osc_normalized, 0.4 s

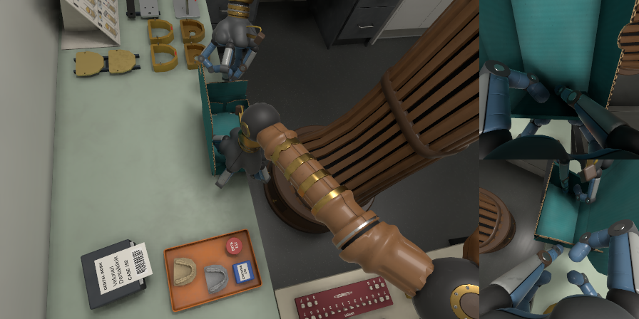R 582 -120 957, 16 58 -80, 89 -43 -13, 15, tips 0 0 179, 34 0 132, 0 35 132, -34 0 132. L 598 109 862, 5 -7 -100, -73 -68 1, 15, tips 0 0 179, 35 0 132, 0 -35 132, -34 0 132. Base. Camera 744 397 1624, -19 -37 -91, -97 20 12

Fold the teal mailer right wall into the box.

[0.055, 0.133, -0.010, 0.268, 0.398, -0.299, 0.84, 0.000, 0.008, -0.007, 0.000, 0.000, 0.000, 0.000, 0.000, 0.000, 0.000, 0.000, 0.000, -0.008, -0.011, 0.001, -0.054, -0.001, 0.004, 0.99, 0.000, 0.000, 0.000, 0.000, 0.000, 0.000, 0.000, 0.000, 0.000, 0.000, 0.000, 0.000, 0.000, 0.000, 0.000]
